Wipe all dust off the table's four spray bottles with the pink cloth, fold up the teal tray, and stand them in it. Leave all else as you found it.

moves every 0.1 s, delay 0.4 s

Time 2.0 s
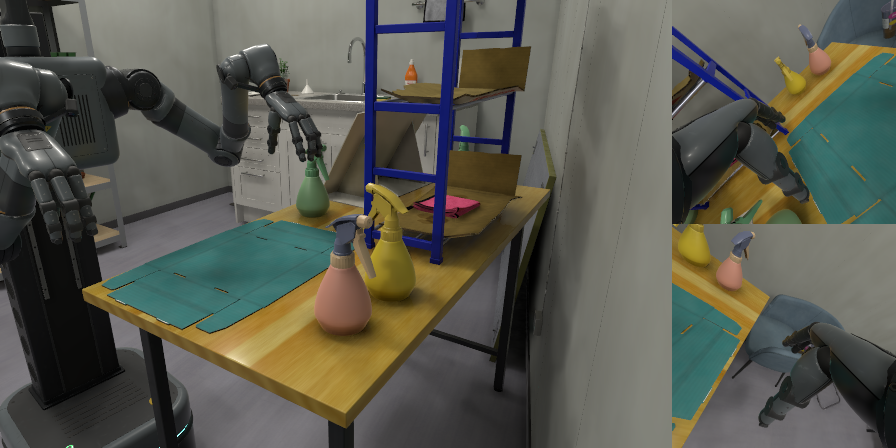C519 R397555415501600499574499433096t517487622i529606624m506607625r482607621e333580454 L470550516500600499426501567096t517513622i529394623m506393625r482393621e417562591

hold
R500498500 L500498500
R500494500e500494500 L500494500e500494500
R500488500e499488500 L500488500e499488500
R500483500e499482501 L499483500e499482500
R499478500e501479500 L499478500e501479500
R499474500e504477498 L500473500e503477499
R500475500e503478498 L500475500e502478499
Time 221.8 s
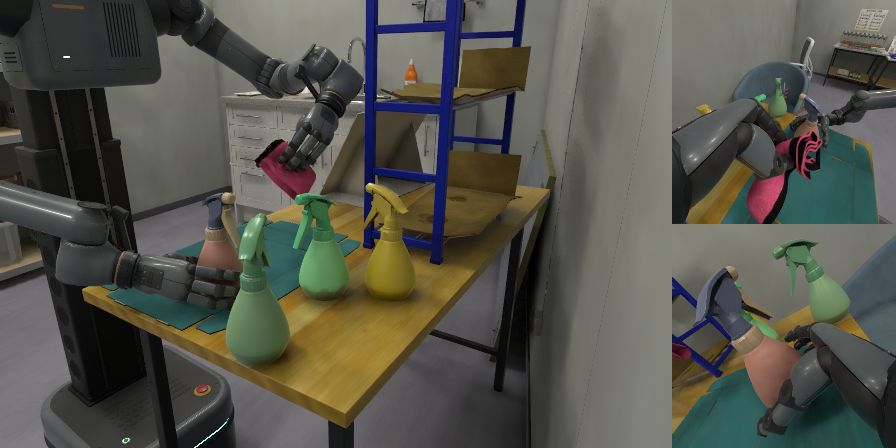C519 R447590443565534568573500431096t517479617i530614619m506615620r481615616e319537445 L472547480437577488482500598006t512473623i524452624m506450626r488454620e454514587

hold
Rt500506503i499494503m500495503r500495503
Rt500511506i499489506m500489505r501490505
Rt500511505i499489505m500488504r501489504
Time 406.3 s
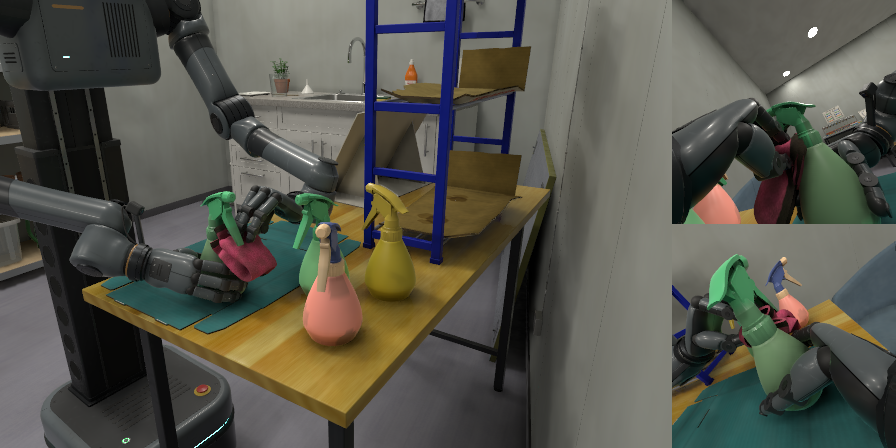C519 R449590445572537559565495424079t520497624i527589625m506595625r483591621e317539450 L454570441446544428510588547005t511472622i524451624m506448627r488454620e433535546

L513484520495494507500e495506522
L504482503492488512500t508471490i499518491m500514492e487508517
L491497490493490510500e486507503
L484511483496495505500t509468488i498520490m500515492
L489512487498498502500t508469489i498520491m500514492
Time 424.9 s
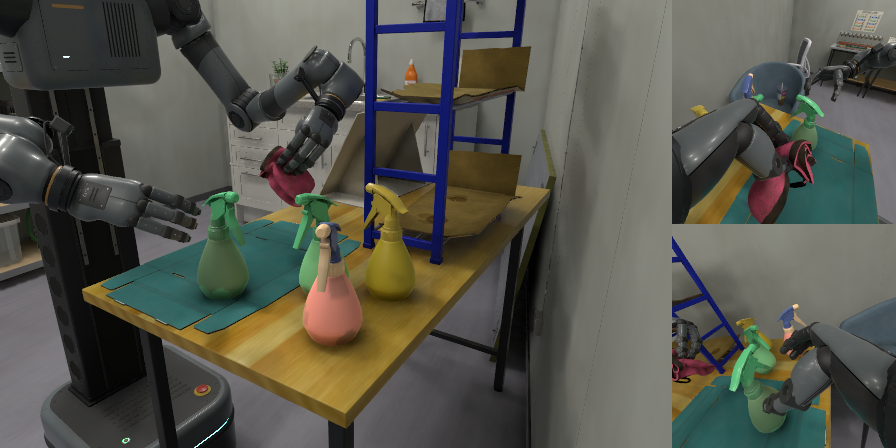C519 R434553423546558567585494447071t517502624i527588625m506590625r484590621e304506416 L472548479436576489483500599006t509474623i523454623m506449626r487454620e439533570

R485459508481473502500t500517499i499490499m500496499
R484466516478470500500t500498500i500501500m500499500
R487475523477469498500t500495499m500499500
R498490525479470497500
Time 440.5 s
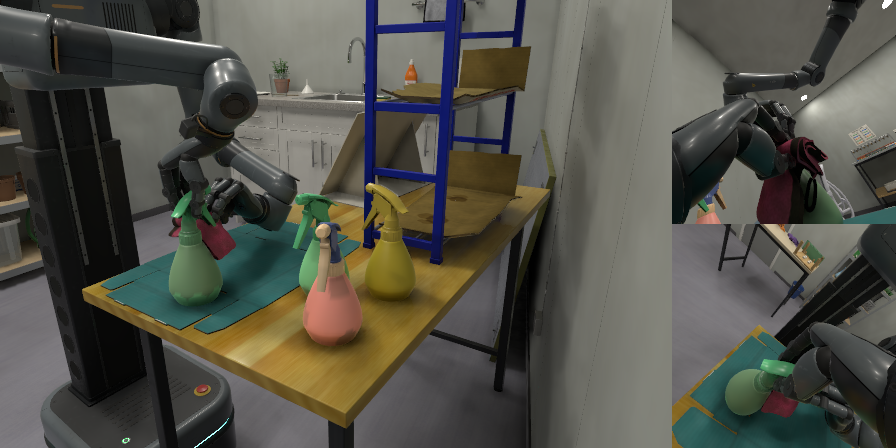C519 R434559440500600500412500548011t513529623i524554625m506557625r486558622e375489415 L434567458457521412502597522007t514474623i524451624m506450626r488456619e410544566

Rt509535486i498479489r501488494 Lt506463484i498522488m500514492
Li498521489
hold
Lr500501499
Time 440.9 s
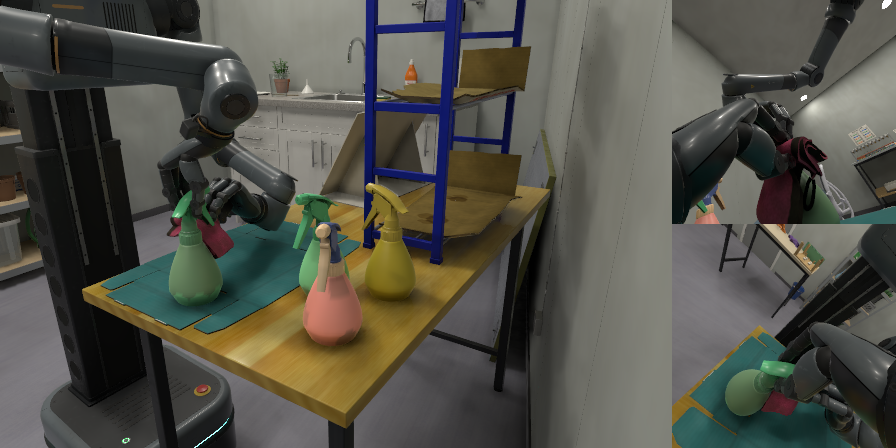C519 R434559440500600500412500548011t513528623i524554625m506557625r486558621e375489415 L434567458457521412502597522006t514474623i524451624m506450626r488455619e410544566

hold
hold
R502504499500502500500t510536486m500493498r501489495
hold
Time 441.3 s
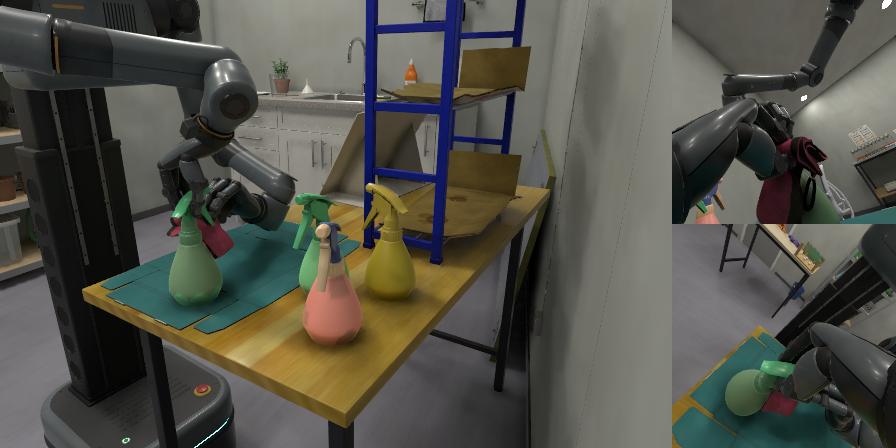C519 R434559440500600500412500548011t513528623i524554625m506557625r486558621e375489415 L434567458457521412502598522006t514473623i524451624m506450626r488456619e410544566

hold
hold
R502500499 L507501502500500500500e510498503
R501496499500501500500t510535486i498479490m500493497r501488494 L517503507500500499500e516497504
R500495500500493500500e502493499 L525507520503500498500e514496511
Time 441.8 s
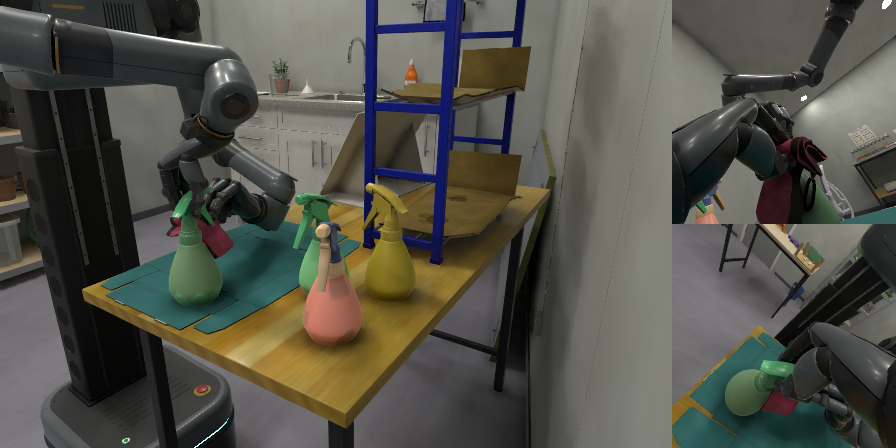C519 R434559440500600500412500548011t514528623i524554625m506557625r486558621e375489415 L434567458457521412502598522006t514473623i524451624m506450626r488455619e410544566

R497496503499484500500e506486500 L525512533507499497500t506466487i498520490m500513493r500500501e509495522
R495497505499480500500i498477488m500496498r500494497e507483501 L510520537517497496500t505473491i499516492m500510494r500499501
R494499501499481500500e507483501 L492530537528494495500t505475492i499515493
R495502501500489500500e505489501 L478534532535493495500t506472490i499518492m500512493r500501500
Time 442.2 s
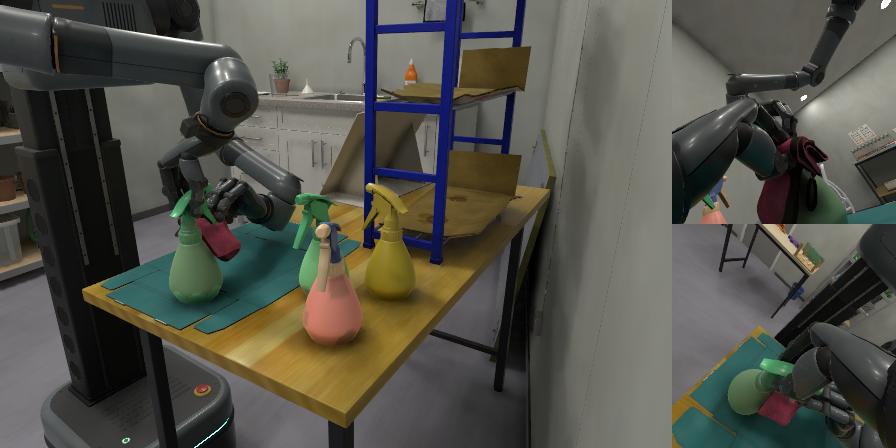C519 R434558440500600501410499544011t517528624i524556625m506555625r487553618e376488414 L440569461457523413504597524006t514473623i524451624m506450626r488456619e415543568

R497507501500496500500 L472535525538492495500t506469489i498520491m500513493r500501499
R500507500 L474533519535492496500t507465486i498521489m500514492r500502499
R501505499 L479529515531493498500t507463484i498521489
L490520504525493505500
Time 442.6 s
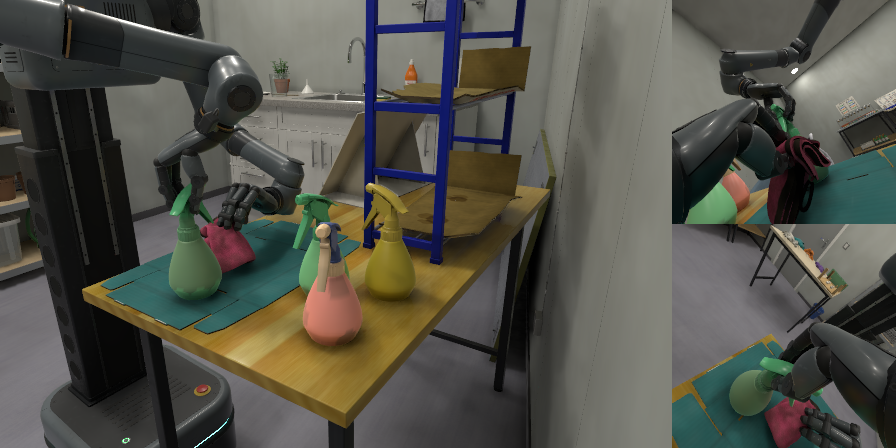C519 R433558441500600500402500521011t518528624i524556625m506555624r487552618e378483415 L440579474464550421506586551006t514473623i524450625m506449626r488455620e413541582

R500506499 L502513492520492514500
L513510479516492525500
Rt504535485m500496499 L525506466510491533500r500499501
L534502457506490537500t508462485
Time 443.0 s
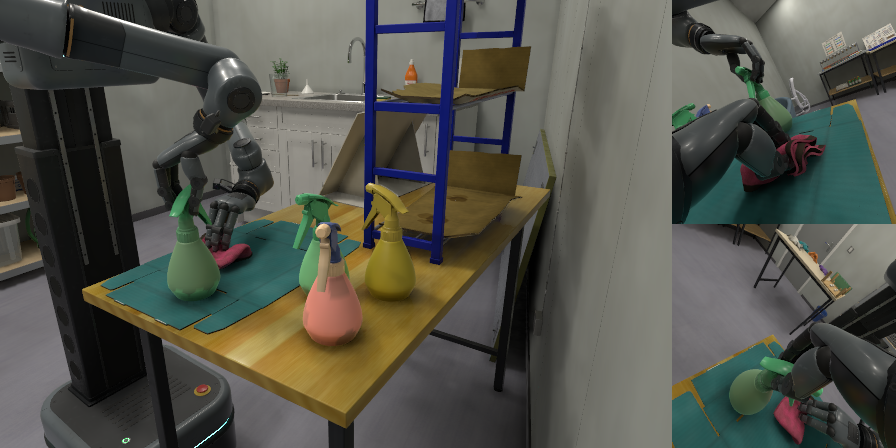C519 R432558442500600500402500519011t518528624i524556625m506555624r487552618e379482416 L430592482472584453499549587006t513474623i523453624m506450625r488456619e418531602

L537498452503490539500
L536493452502490539500
L533490454502490538500
L527490461501491533500t509466488i499517491m500512494
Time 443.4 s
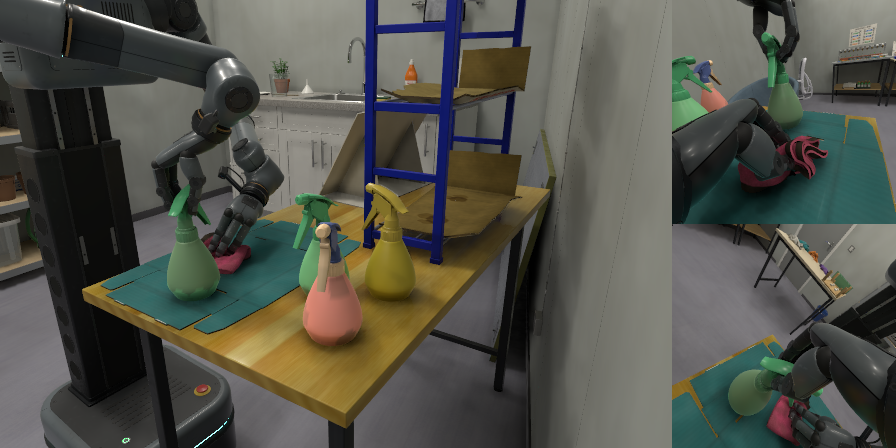C519 R432558442500600500402501519011t517528624i524556625m506555625r487553618e379482416 L436592473447576461475530592005t512474623i523453624m506451625r488463614e424533593

L520492470501493525500t508474492i499513494m500510495r500497502
L506498479501496514500t508473492
L490502484t509470490i499516492m500511494r500499501
L483505488500499501500t509466487i499517491m500512493
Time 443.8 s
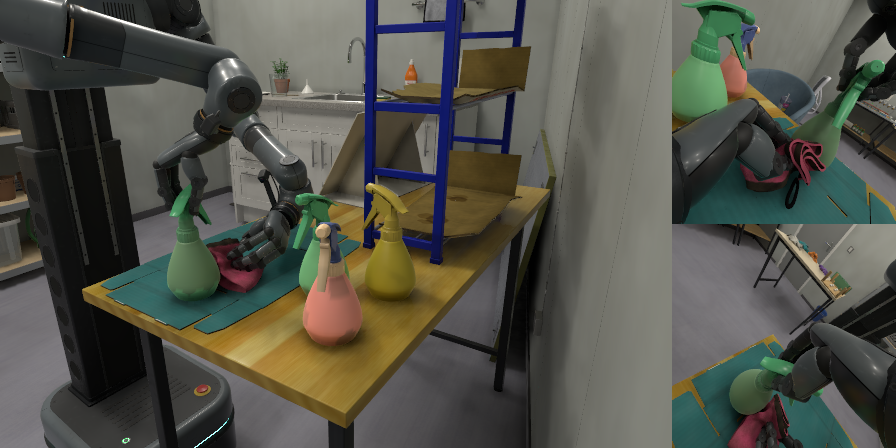C519 R432558442500600500402500519011t517529624i524556625m506555625r487553618e379482415 L451587452419534453450503587006t511474623i523453624m506450626r488458618e434536563

L483505490t510463485i498519490m500514492
L488504492t510463485
L492503495
hold
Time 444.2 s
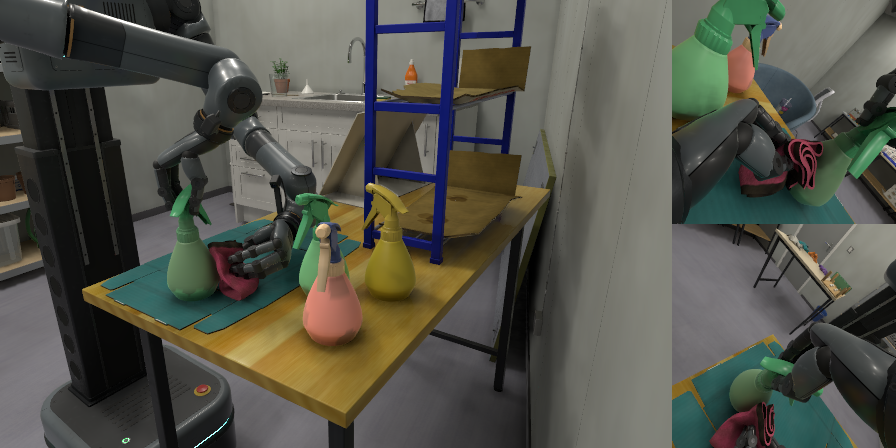C519 R432558442500600500402500519011t517529624i524556625m506555625r487553618e379482415 L450586445417524450448496585006t511474623i523453624m506450626r488457619e434536557

Rt505534486r501492496
hold
L496503496500502500500
L498504493498504499500
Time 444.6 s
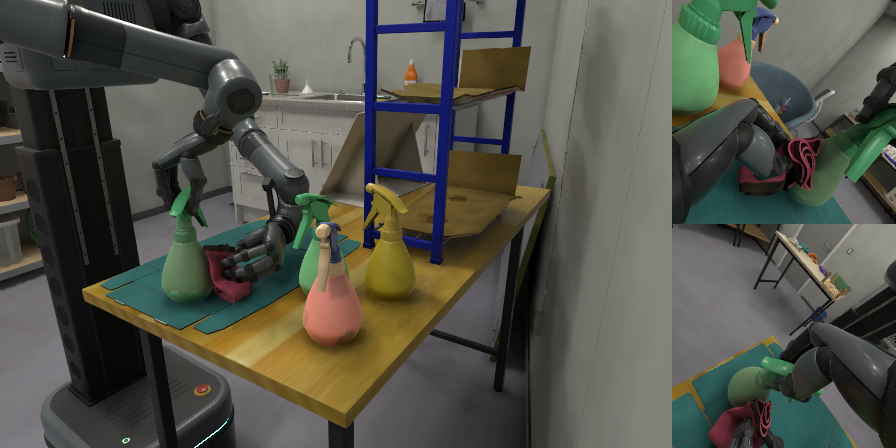C519 R432559441499600500402499519011t517529624i524556625m506556625r487554619e379482415 L448587443417524449447496585005t511473623i523453624m506450626r488457619e432537556

L497494493498504499500
L493480495499502499500
L488469498500500496500
L482466500501499491500
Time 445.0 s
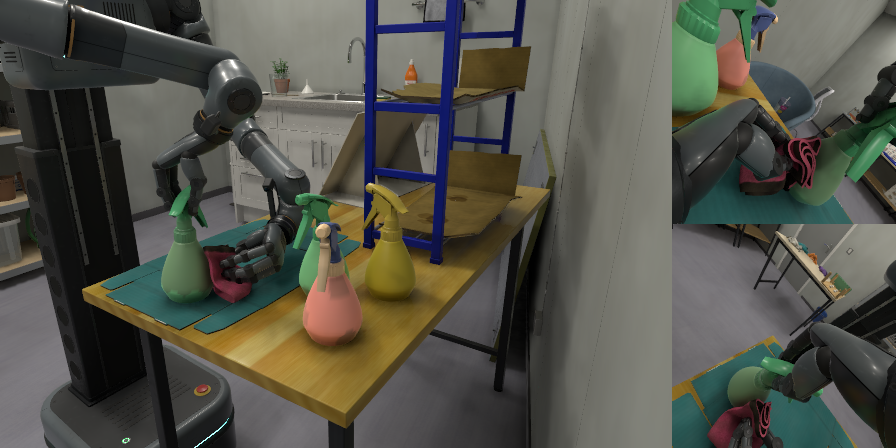C519 R432559441499600499402499519011t517529624i524556625m506556625r487554619e379482416 L448587443416524451449496586005t511473623i523453624m506450626r488457619e433537555

L480465500501498492500
L482466500502497498500
L489482501502497500500
Rt505538483i498476489m500488494r500500501 L497502501502497499500
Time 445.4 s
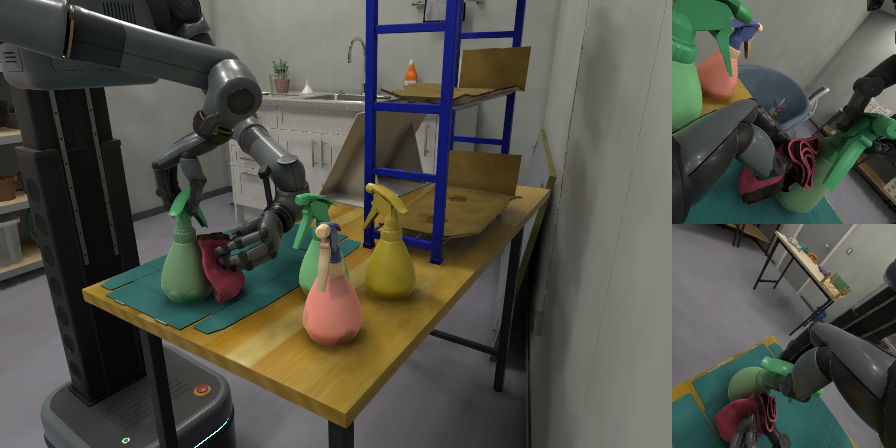C519 R432559441499600500402499519011t517529624i524556625m506556625r487554619e379482415 L445577442418531452450501587005t511473623i523453624m506450626r488457619e434536562

L501514501502497498500
L502519503503497498500
L500510502503498499500
L496494500502498500500
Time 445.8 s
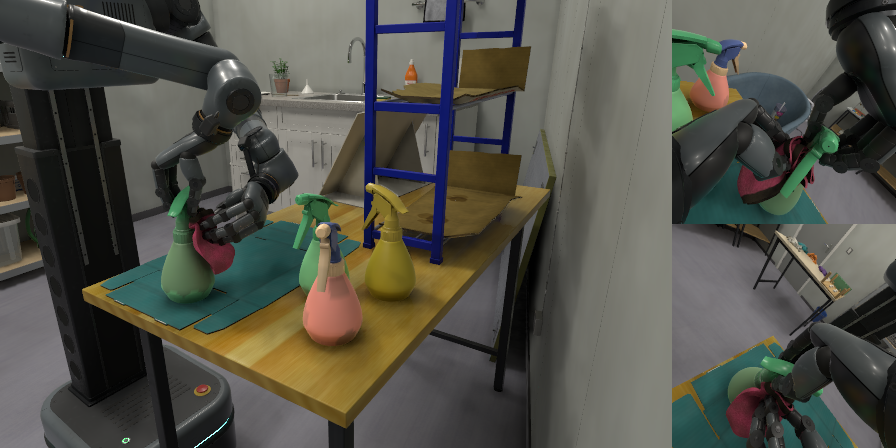C519 R432559441499600500402499519011t517529624i524556625m506556625r487554619e379482415 L441569443421536450446500584005t511473623i523453624m506450626r488457619e434535570

Ri498475489r500497499 L493485498500498503500
L491484498499498507500
L495494498499500504500
L500506499500501497500
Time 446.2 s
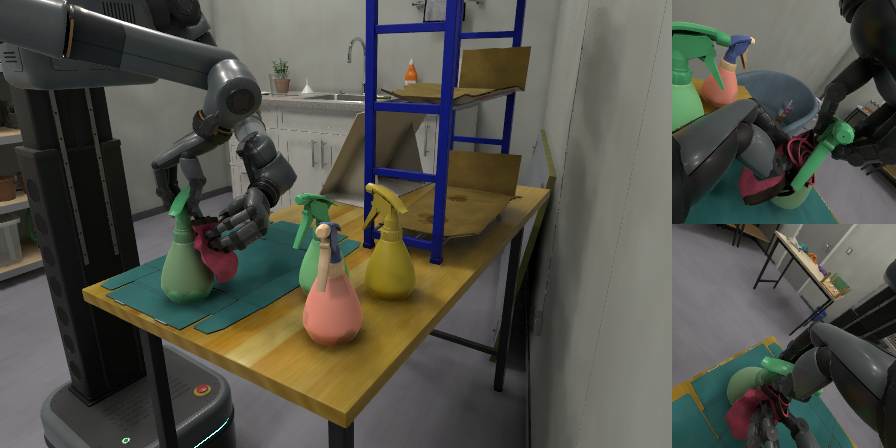C519 R432559441499600500402499519011t516529623i524557625m506556625r487555620e379482415 L442572444424539448443498582005t511473623i523453624m506450626r488457619e434536571

L503514499501502495500
L503518500500502497500
L499505499499500502500
L493486498499498507500
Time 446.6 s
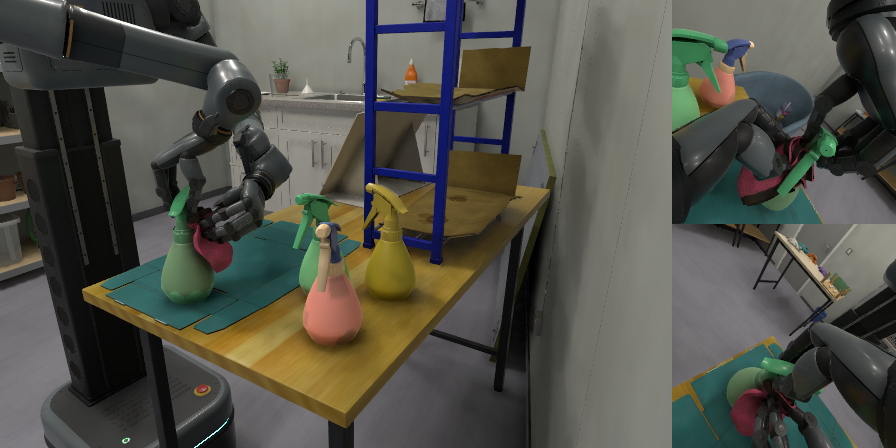C519 R432559441499600500402499519011t516529623i524556626m506556625r487556620e379482415 L440569444424537447442497581005t511473623i523453624m506450626r488457619e434536572

L494491499500497507500
R502505500 L501513502501497505500
L508530505499498507500
L512538506497500510500
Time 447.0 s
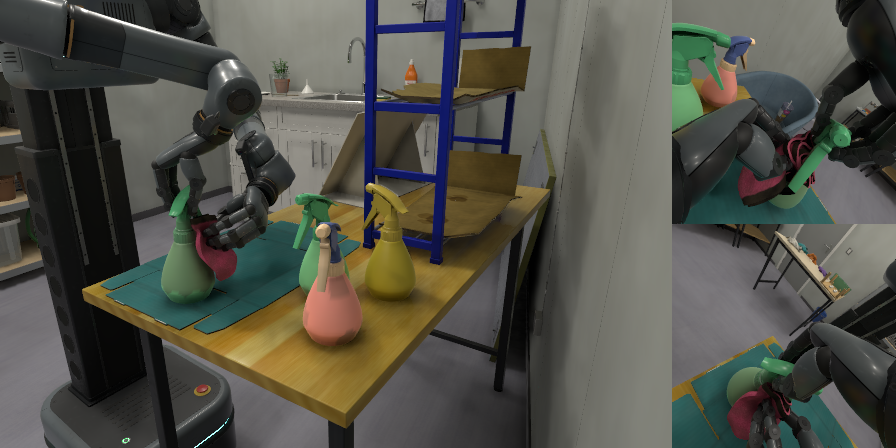C519 R432559441499600500402499519011t516529623i524556626m506556625r487556620e379482416 L441570444423535447442496581005t510473623i523453624m506450626r488457619e433536572

L509538503497500509500
L506535501498500504500
L501525504500498502500
L495512507501495503500
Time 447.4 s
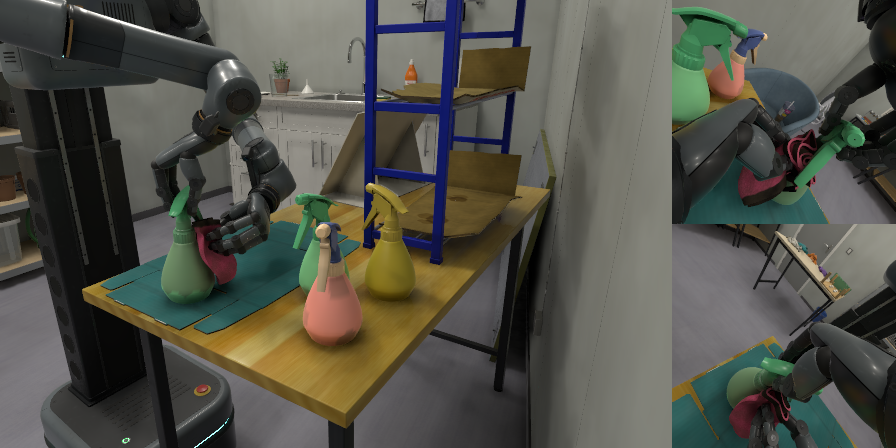C519 R432559441499600500402499519011t516529623i524556626m506556625r487556620e379482416 L444578446421527444441491580005t510473623i523453624m506450626r488457619e431538569

L492504509502493504500
L490502509502492504500
L490493504501494503500
L493481498
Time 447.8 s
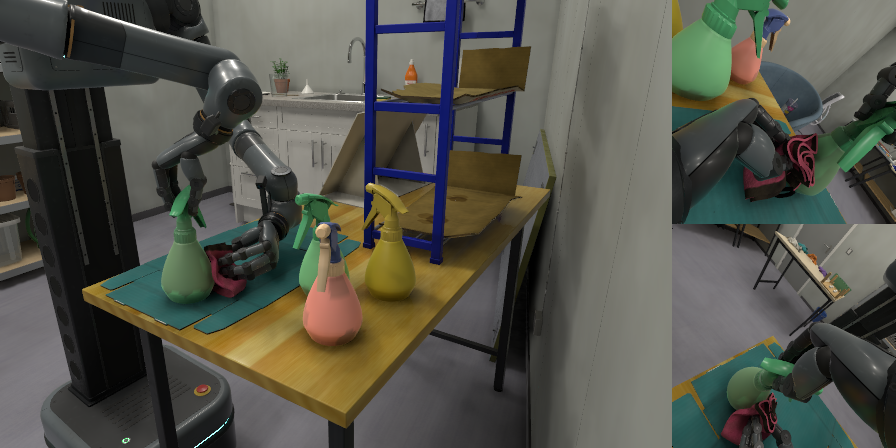C519 R432559441499600500402499519011t515529623i524556626m506556625r487556620e379482416 L445588448422522441438489578005t510473623i523453624m506450626r488457619e427539565

L495475492500501500500
L495474489499503499500
L496489496499499501500
L496509508500494504500
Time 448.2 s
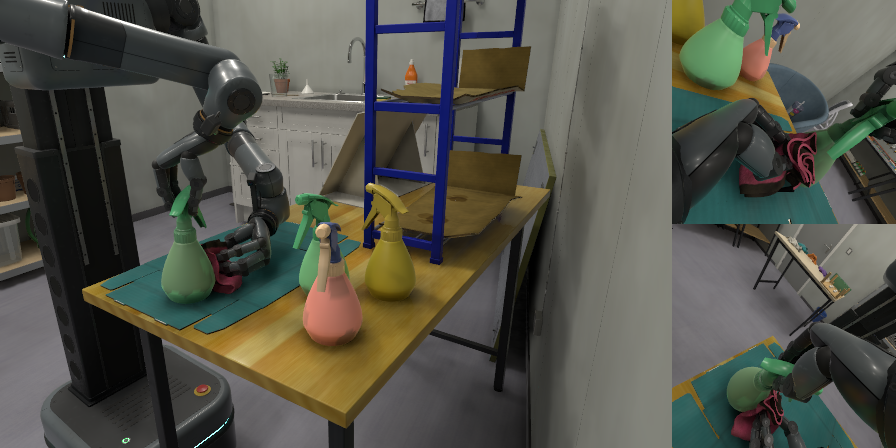C519 R432559441499600500402499519011t515529623i524556626m506556625r487556620e379482416 L442585450426520436433485573005t510473623i523453624m506450626r488457619e424540573

L492511509500491506500
L489499503500492505500
L492498502500494504500
L497510505
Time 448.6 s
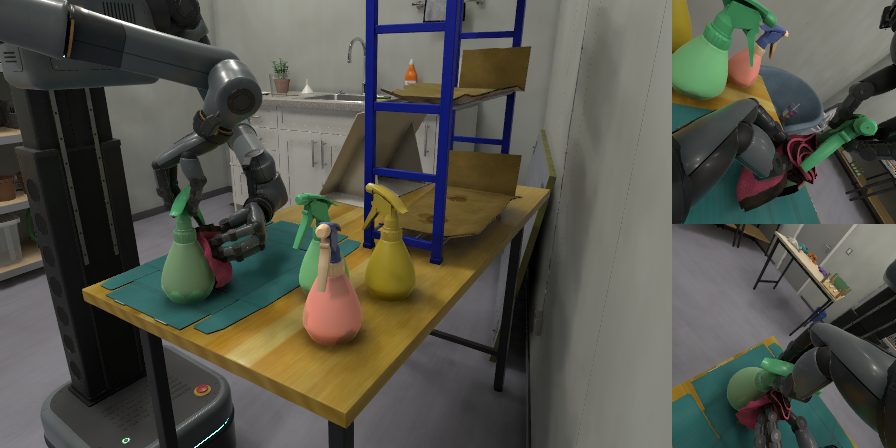C519 R432559441499600500402499519011t515529623i524556626m506556625r487556620e379482416 L441579449426519435433485572005t510473623i523453624m506450626r488457619e426539575

L500520505
L501523503
L497518503499497502500
L490509503498494504500
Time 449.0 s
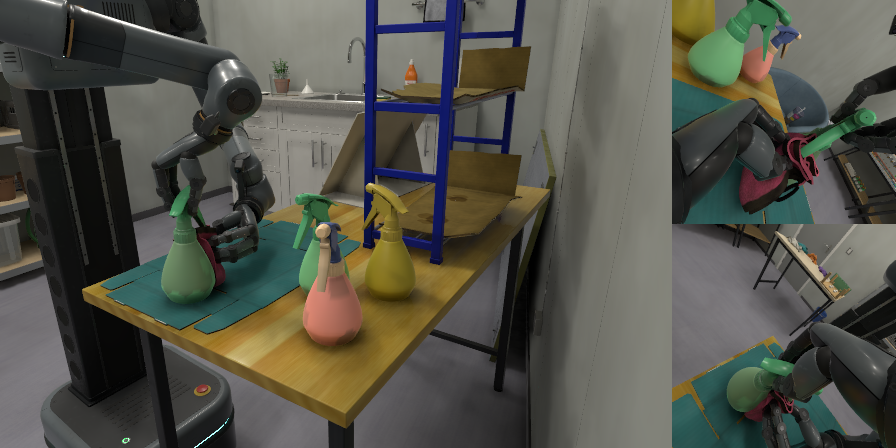C519 R432559441499600500402499519011t515529623i524556626m506556625r487556620e379482416 L438582452432515428427480565005t510473623i523453624m506449626r488457619e419540579

L487504504499492504500
L487501503499493504500
L492494501499495503500
L497485497
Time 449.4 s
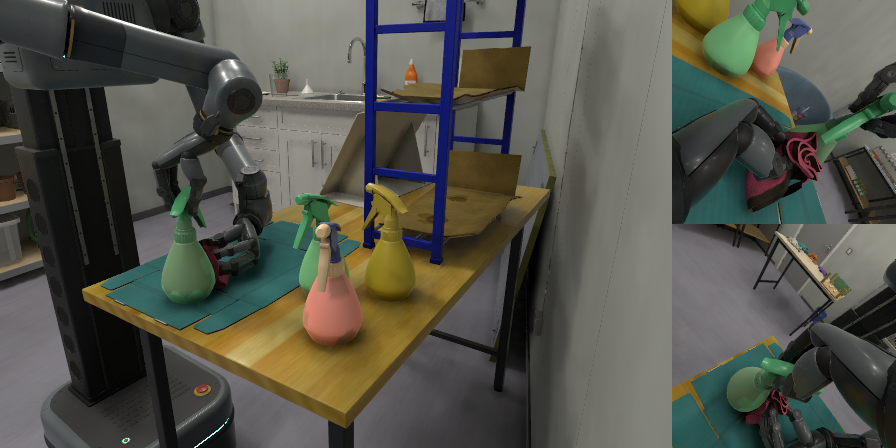C519 R432559441499600500402499519011t515529623i524556626m506556625r487556620e379482416 L438588454434512426425479563005t510473623i523453624m506450626r488457619e416541577

L500479493
L502479492
L504492496500501499500
L505508501500503499500
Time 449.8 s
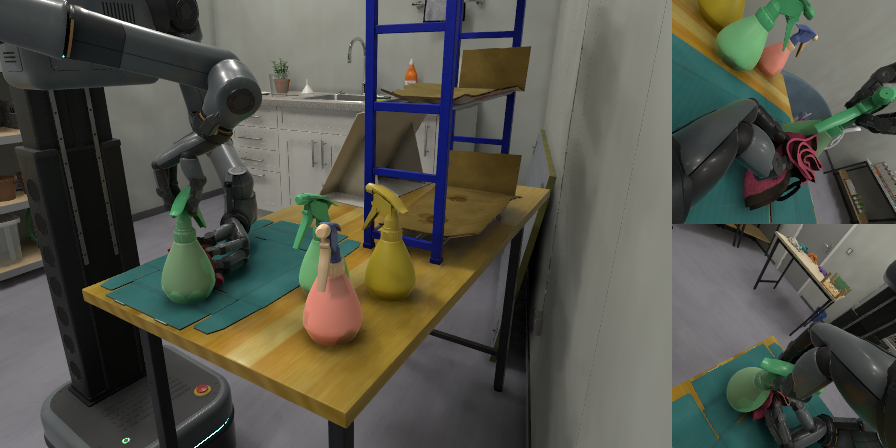C519 R432559441499600500402499519011t515529623i524556626m506556625r487556620e379482416 L434587455440508420421477557005t510473623i523453624m506449626r488457619e409542580

L503512503500503499500t510467488i499518491m500513493
L502506501t509470490i499516492m500512493
Lt509469489i499517491
Lt508476493i499513494m500510494r500499501
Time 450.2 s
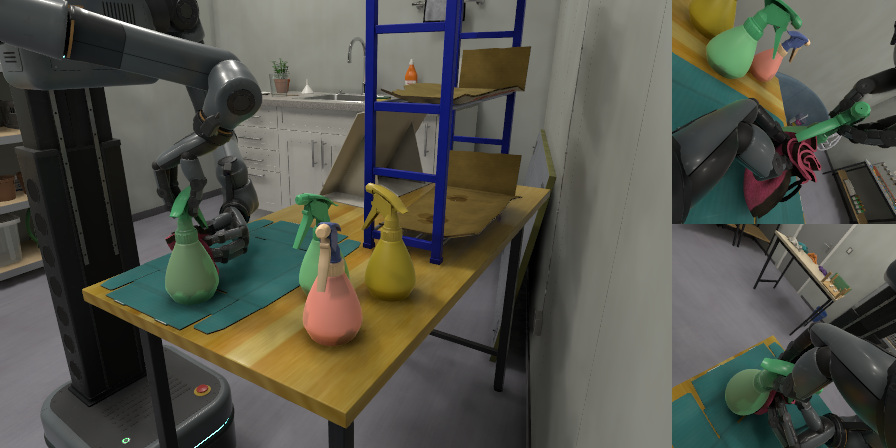C519 R432559441499600500402499519011t515529623i524556626m506556625r487556620e379482416 L435583454438509422422477559005t510473623i523453624m506449626r488457619e413541582

Lt508482496i499510496m500508496r500498501
hold
L501501500
R501500500 L504501504
R501496500500501500500 L508501509
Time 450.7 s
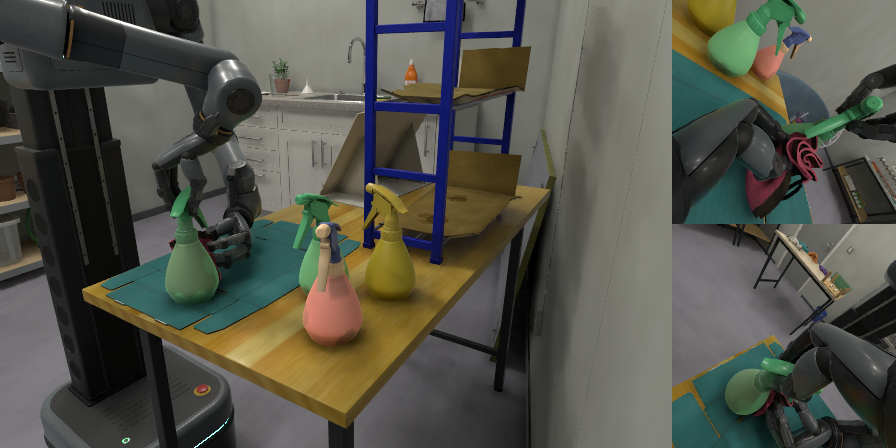C519 R432559441500600500402500519011t515529623i524556626m506556625r487556620e379482416 L435584454438510423423478560006t511473623i524452624m506449626r488456619e413541581

R501495501500507500500 L510500512
R501496501500516499500 L511500513
R500498500500527500500 L509500512
R500499498500537500500e483501489 L508502511
R501500498500541500500 L507502509t508477494i499511495m500510495
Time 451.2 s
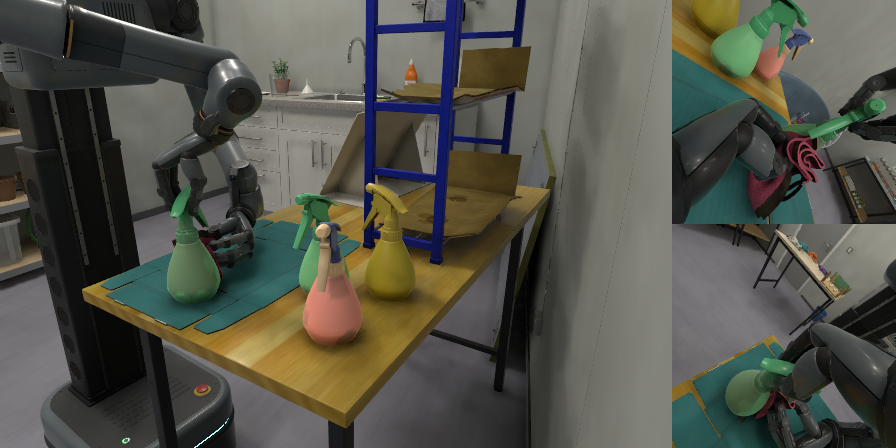C519 R432558441499600500402499520011t515529623i524556626m506556625r487556620e379482415 L437584456438510422423478559007t511474623i524453624m506449626r488456620e413541582

R501500498500542500500 L506503507t507481496i499509496m500509496
R500500499500542500500e472498485 L505504504501500500500t508478494i499511495m500510495
R500499499500542500500 L503505502t508474492i499514493m500511494
R500499499500542500500 L501504499t509471490i499516492m500512493r500501500
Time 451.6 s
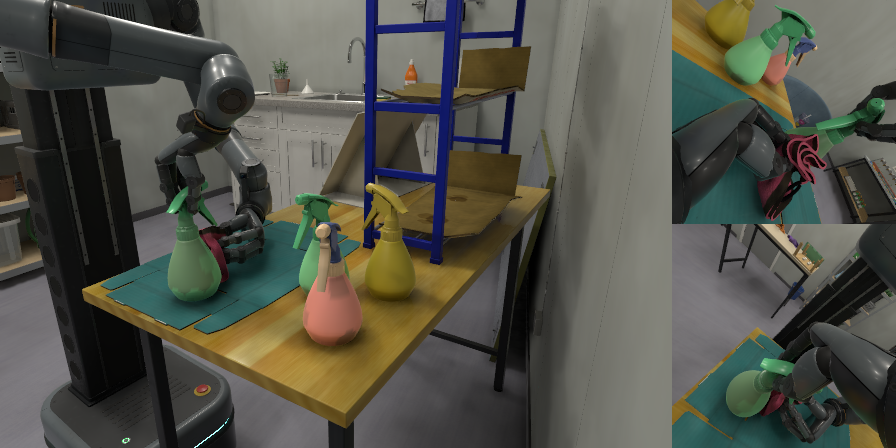C519 R433557441500600499421501561011t515529623i524556626m506556625r487556620e372483411 L441585462438510422423478559007t511474623i523453624m506449626r488455620e412540585

R500500499500541499500e465494487 L498502497t509467488i499518491r500501499
R500500498500535499500 L497501496t510465486i498520490m500514492r500501499
R499500499501526500500 L496501495t510463485i498521489r500501499
R500502500501515500500 L492502490t509468489i499518491m500513493
